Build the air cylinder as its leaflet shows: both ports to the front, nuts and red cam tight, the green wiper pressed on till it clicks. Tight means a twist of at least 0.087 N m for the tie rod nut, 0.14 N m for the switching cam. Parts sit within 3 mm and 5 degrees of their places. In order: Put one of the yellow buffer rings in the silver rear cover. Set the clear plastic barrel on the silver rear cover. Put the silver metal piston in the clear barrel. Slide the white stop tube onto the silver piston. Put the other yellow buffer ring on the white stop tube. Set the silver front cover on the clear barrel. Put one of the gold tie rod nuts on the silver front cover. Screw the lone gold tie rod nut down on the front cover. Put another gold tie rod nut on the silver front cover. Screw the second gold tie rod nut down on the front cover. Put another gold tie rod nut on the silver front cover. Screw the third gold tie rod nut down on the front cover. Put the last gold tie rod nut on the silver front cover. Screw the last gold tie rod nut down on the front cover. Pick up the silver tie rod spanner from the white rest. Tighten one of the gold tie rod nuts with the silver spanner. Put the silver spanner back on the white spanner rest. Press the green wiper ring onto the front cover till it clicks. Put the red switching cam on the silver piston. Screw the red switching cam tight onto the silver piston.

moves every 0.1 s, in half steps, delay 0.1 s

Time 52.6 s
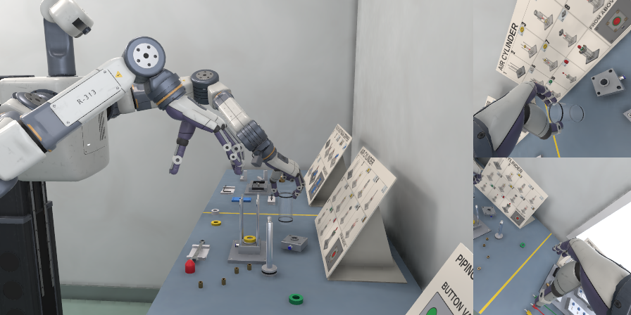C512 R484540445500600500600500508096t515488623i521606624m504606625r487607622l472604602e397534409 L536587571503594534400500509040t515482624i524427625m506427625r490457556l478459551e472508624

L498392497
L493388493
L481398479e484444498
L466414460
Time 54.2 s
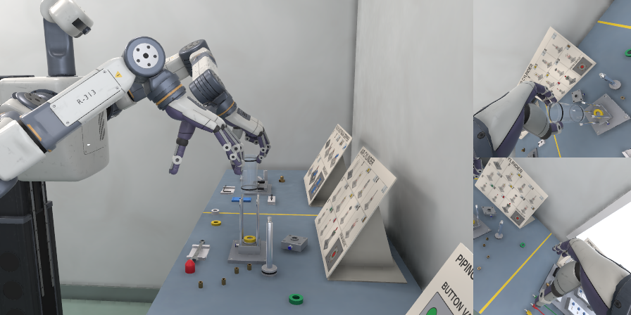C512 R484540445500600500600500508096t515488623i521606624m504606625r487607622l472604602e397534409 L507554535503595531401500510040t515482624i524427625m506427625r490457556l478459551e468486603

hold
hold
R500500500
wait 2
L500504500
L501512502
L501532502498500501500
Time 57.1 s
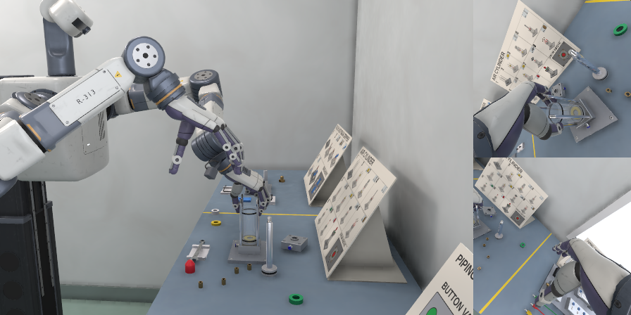C512 R484540445500600500600500508096t515488623i521606624m504606625r487607622l472604602e397534409 L507591536503595531401499511043t515484625i524426625m506426625r490457556l478459551e474510600

Lt500505500r500504504l500501504
Lt500502500i500497500r500502508l500501503
Lr500501507l501501505
Lr500500507
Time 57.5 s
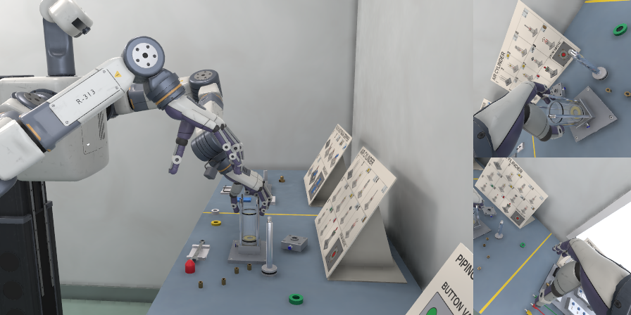C512 R484539445500600500600500508096t515488623i521606624m504606625r487607622l472604602e397534409 L507591535503595531401500511056t515489625i524418625m506418625r490461561l478460555e474510600

L504500502r500500507l501501503
L504492502r500498507l500500502
L502480503r500497506
L501462502r500498504l500500501
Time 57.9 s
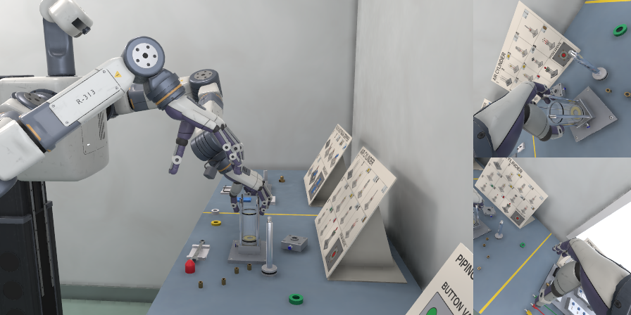C512 R484540445500600500600500508096t515488623i521606624m504606625r487607622l472604602e397534409 L507590536503595531401500511056t515489624i524418625m506418625r490460569l479461559e474509600

L500446500r500500498
L501434497r500500495
L500434500
L500444500r500500498e492464506
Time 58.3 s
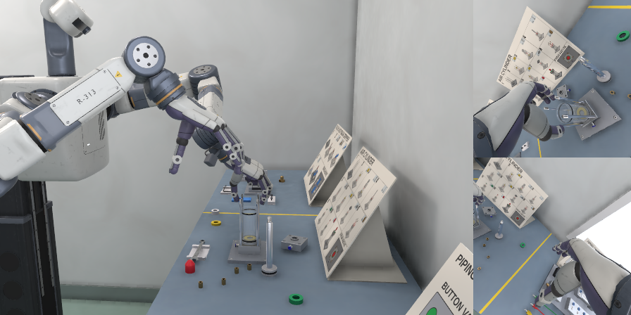C512 R484540445500600500600500508096t515488623i521606624m504606625r487607622l472604602e397534409 L507581536503595530401499511056t515489624i524418625m506418625r490459568l479461560e474505602

L500460500
L500476500
hold
hold
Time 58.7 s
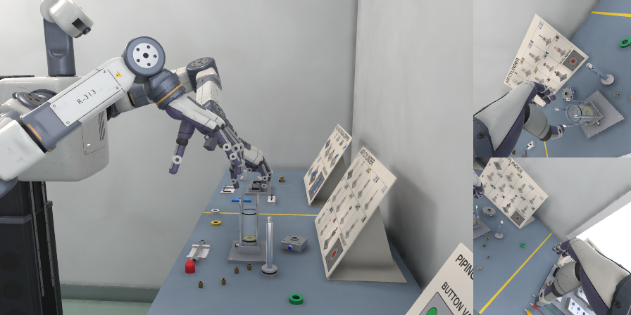C512 R484540445500600500600500508096t515488623i521606624m504606625r487607622l472604602e397534409 L507573536503595530401499511056t515489624i524418625m506418625r490459566l479461560e472500603

L500500500
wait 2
Ri499500500m500493500r500499500
Ri497500500m500467494r500480501l501492504
Ri495500500m501445473r501448487l503463506
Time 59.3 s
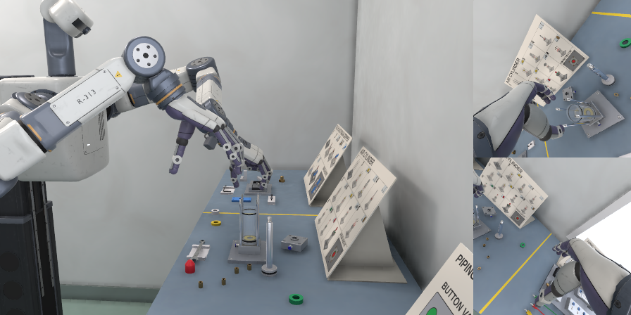C512 R484540445500600500600500508096t515488623i520606624m504593625r487600622l472602603e397534409 L507572536502595531401499511056t515489624i524418625m506418625r490459566l479461560e472499603

Rm502451457r502439457l507439486
Ri497500500m502475462r502461448l506449460
Rm501493480r502488463l504476457
Rm500498493r501499489l500497476
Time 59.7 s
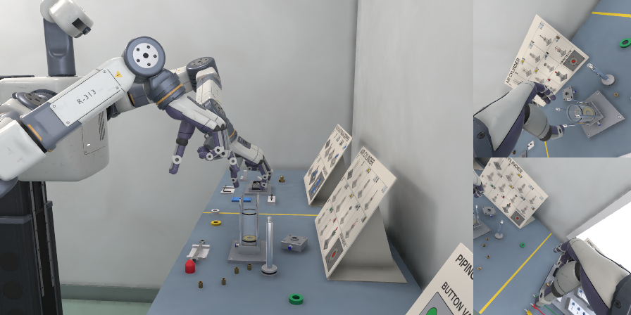C512 R484540445500600500600500508072t515488623i515605624m506544581r490540575l479539578e397534409 L507572536502595531401499511056t515489624i524418625m506418625r490459566l479461560e472499603

Rm500500495r500500498l500500492
R501500502t500505501i500491501m500500496r500500497l500501495 L501500502
R507506510t500512501i500484501 L501498512
R513512523t500515501i500485501 L499494527498500501500
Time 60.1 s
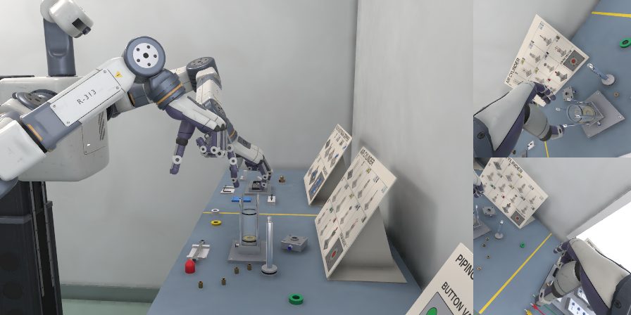C512 R484540446500600500600500508060t515494624i515595625m506544574r490540567l478539561e398534409 L507572536502595531401499511056t515489624i524418625m506418625r490459566l479461560e472499603

R525526546t500513500i500487500 L496490555494502502500
R539536566t500512500i500487500 L495484583491504501500
R549546585t500513500i500488500 L493482605488504501500e475482625
R554550596t500512500i500488500 L492478618488504501500
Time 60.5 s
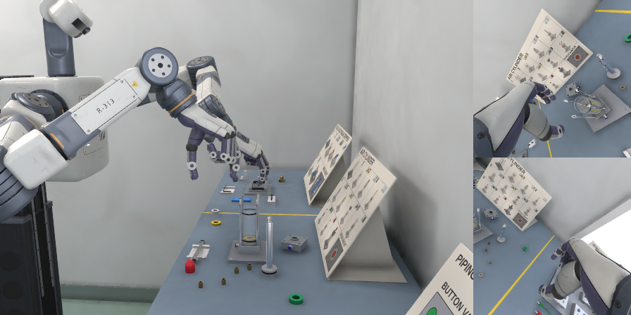C512 R491546456500600500600500508035t515511624i515578625m506543574r490540566l478539560e408540413 L506570550503597526401499513056t515489624i524418625m506418625r490459566l479461560e470497620

R556554599t500510500i500495500 L491478621489506502500
R558556598t500509500i500495500 L491478624489506502500
R557554597t500502499i500494499 L491480624489506502500e428508637
R555554598t501514497i502481496m500500498r500501498l501500498 L491480624489506502500e416512630
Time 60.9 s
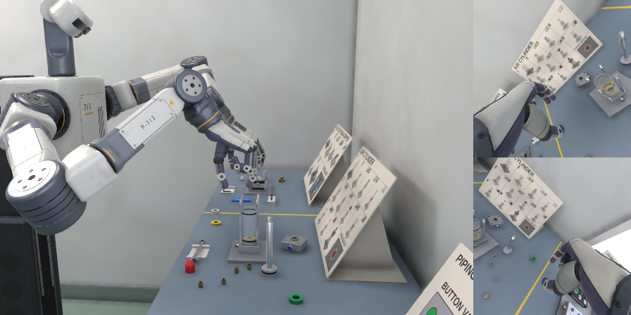C512 R500555473500600500600500508020t515522624i515571625m506543574r490540566l478539560e420546420 L504566570503598519401500516056t515489624i524418625m506418625r490459566l479461560e463497640

R556554599t500504499i500495499m500501500r500501500l500500499 L490478622489506502500e404516626
R557554597t501517496i502487496m500500498r500500498l500500498 L490478622489506502500e397530616
R555554593t499496502i498510502m500500501r500500501l500500501 L491478621489504502500e393532602
R550556587 L492478623489504502500
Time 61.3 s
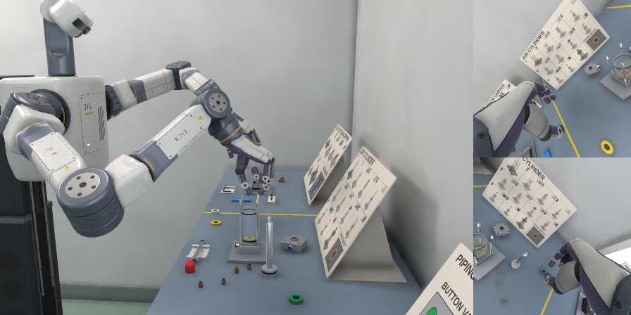C512 R512567494500600500600500508002t516534622i517558623m506544573r490540565l478539558e436554436 L502562596502599511402500520056t515489624i524418625m506418625r490459566l479461560e440502670

R539554570m500500502 L492478623488506503500
R528550549i500503501 L491478621489506502500
R515538526 L490478615489506502500
R506526508 L491480602491504501500
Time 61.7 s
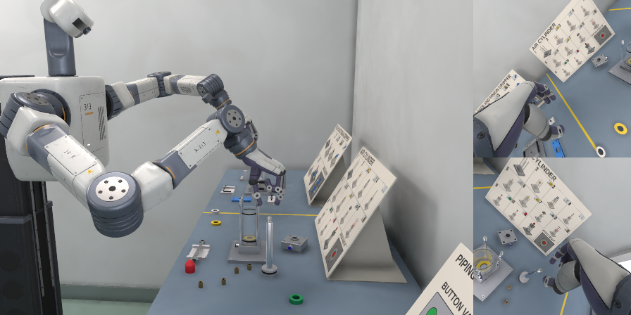C512 R518575504500600500600500508016t515525625i515569626m506544574r490541566l479539560e441557444 L501558616501600505403500523056t515489624i524418625m506418625r490459566l479461560e424509680

L494486578494504502500
R499506498 L498492552496502501500
L499496524498502501500
hold
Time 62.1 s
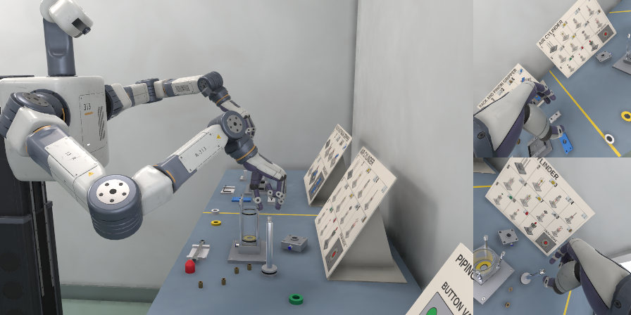C512 R518578504500600500600500508016t515525625i515569626m506543574r490541566l479539560e441559445 L500556629500600500403500526056t515489624i524418625m506418625r490459566l479461560e410516686

hold
hold
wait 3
R500506500
R500512500
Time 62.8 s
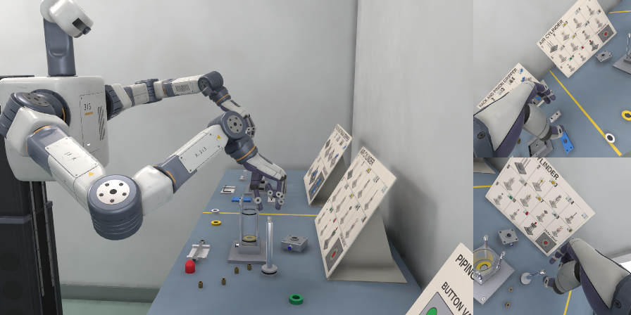C512 R518578504500600500600500508016t515525625i515569626m506543574r490541566l479539560e441559445 L500555630500600500403500526056t515489624i524418625m506418625r490459566l479461560e411516686

R502526499498500501500
R502534499
R502542499
R500540500
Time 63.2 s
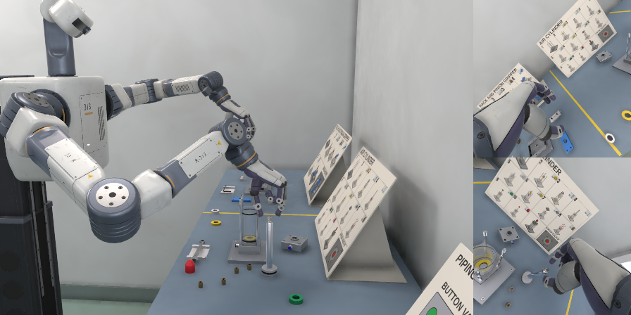C512 R518584504500600499600500508016t515525625i515569626m506543574r490541566l479539560e439561445 L500555629500600500403500526056t515489624i524418625m506418625r490459566l479461560e411516686

R500534500
R500528500
R500520500
R500512500
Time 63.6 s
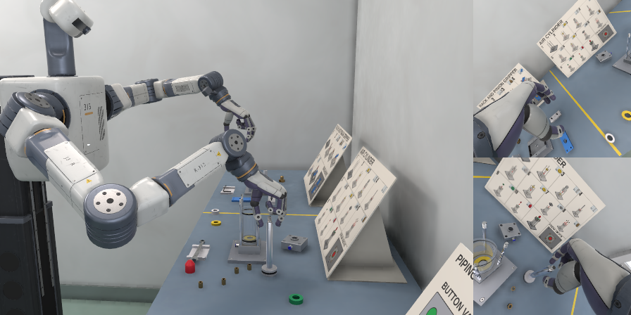C512 R518589504500600499600500508016t515525625i515569626m506543574r490541566l479539560e438563445 L500555629500600500403500526056t515489624i524418625m506418625r490459566l479461560e411516686

hold
hold
hold
Rt501507500i500494500
hold
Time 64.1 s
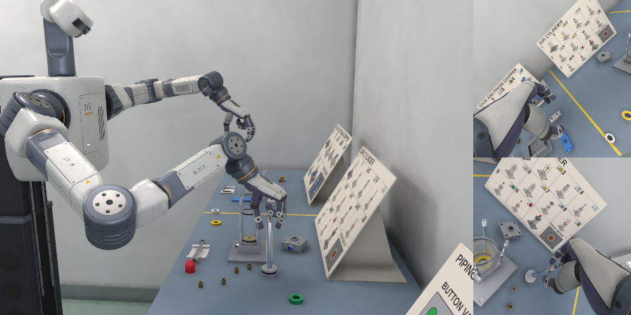C512 R518590504500600499600500508014t515526625i515568626m506543574r490541566l479539560e438564445 L500555629500600500403500526056t515489624i524418625m506418625r490459566l479461560e411516686

Rt500507500i500494500
Rt499505500i500494500
Rt500505500i501494500
Rt500501500
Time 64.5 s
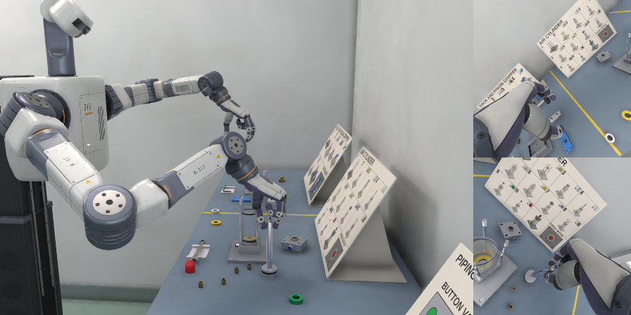C512 R518590504500600499600500508005t515533625i515561626m506543574r490541566l479539560e438564445 L500555629500600500403500526056t515489624i524418625m506418625r490459566l479461560e411516686

Rt501507497i501492497m500500499r500500499l500500499
R500500500t501514495i502486495m500500497r500500497l500500497
R500496500t502519493i503483493l501500497
R500490500m500500497r500500497
R500480500m500500497r500500497l501501498
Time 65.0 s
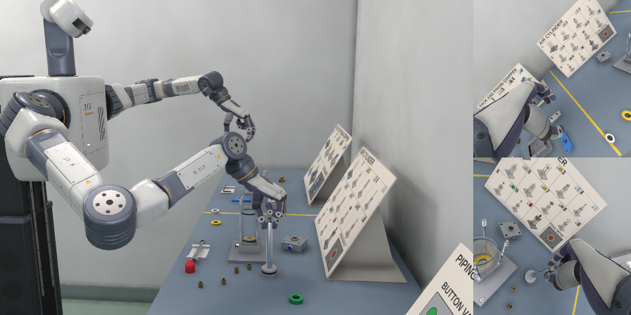C512 R518590504500600499600501508003t515534624i516559626m506544572r490540563l479539557e438564445 L500555629500600500403500526056t515489624i524418625m506418625r490459566l479461560e411516686

R500470500m500500497l500500498
R500464500m500500497r500500497l500500498
R500466500m500500497l500500498e509482496
R500478500m500500497r500500497l500501498e508486497
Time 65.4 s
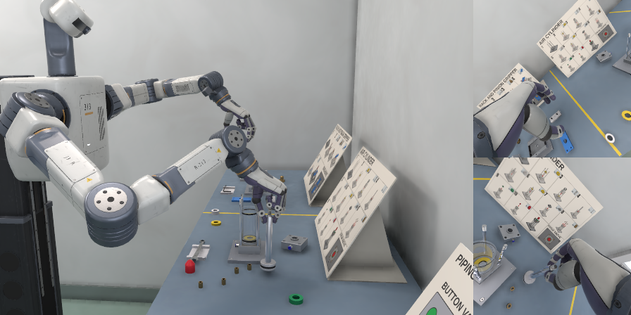C512 R518585504500600499600500508002t515534624i517559626m506544568r491540560l479540554e439561445 L500555629500600500403500526056t515489624i524418625m506418625r490459566l479461560e411516686

R500488500e503492498
Rm500500497r499501498l500501498e500498500
hold
hold
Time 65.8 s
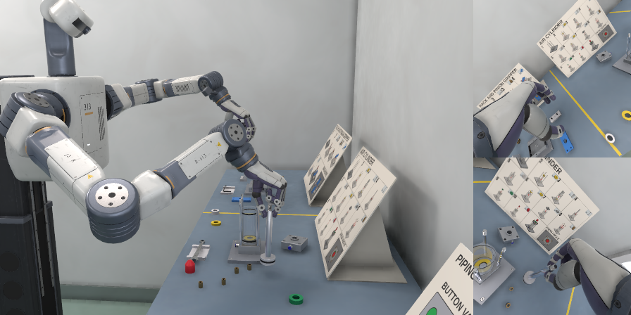C512 R518582504500600500600500508002t515534624i517559626m506544564r490541557l478541552e440560445 L500555629500600500403500526056t515489624i524418625m506418625r490459566l479461560e411516686

Rt503518494m500501499r500501499l500501499
hold
hold
R499488503
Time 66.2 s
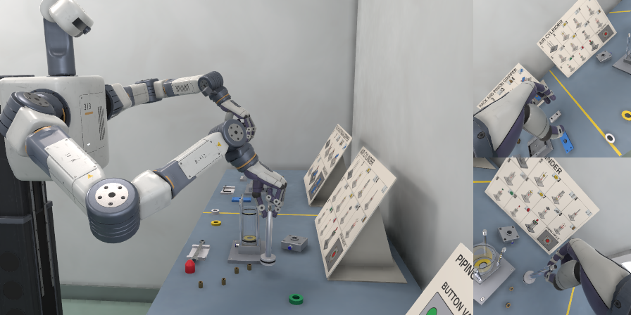C512 R518582504500600499600500508003t516534624i517559626m506545563r490542556l478542551e440560445 L500555629500600500403500526056t515489624i524418625m506418625r490459566l479461560e411516686

R497472507
R496442512
R494418516
R493394522
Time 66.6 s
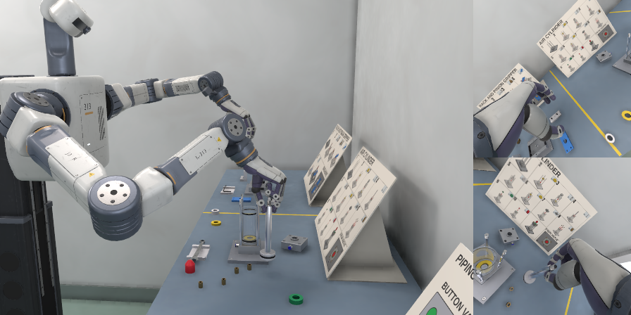C512 R518576505500600499600500508003t516534624i517559626m506545563r490542556l478542551e443557446 L500555629500600500403500526056t515489624i524418625m506418625r490459566l479461560e411516686

R491386525
R489384531
R487394538
R480418554499500498500e539452537
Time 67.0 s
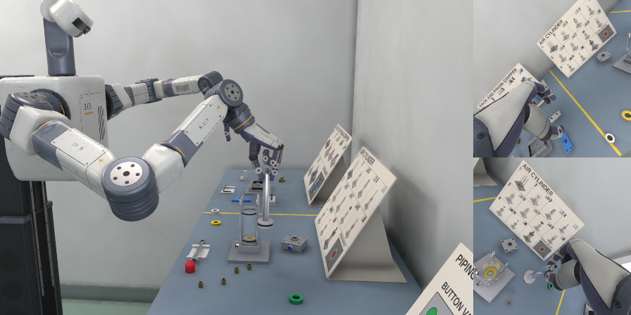C512 R516557510500600500600500508003t516534624i517559626m506545563r490542556l478542551e449550449 L500555629500600500403500526056t515489624i524418625m506418625r490459566l479461560e411516686

R474442570e535460542
R468462589499500498500e533470550
R465474595501500497500e531462551
R468486586e525466541
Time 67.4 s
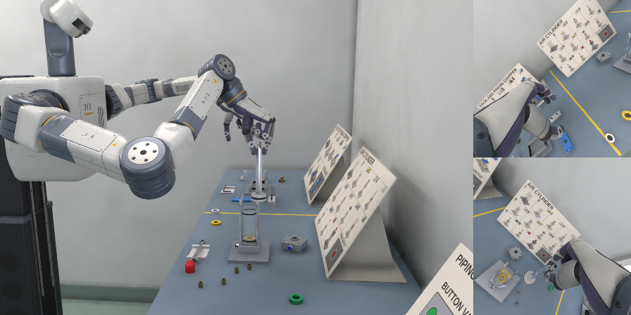C512 R511544524501600499600499508003t516534624i517559626m506545563r490542556l478542551e457540460 L500555629500600500403500526056t515489624i524418625m506418625r490459566l479461560e411516686

R475494564e517468525
R487502535500498500500e509478513
R494506513e503484501
Re499494496
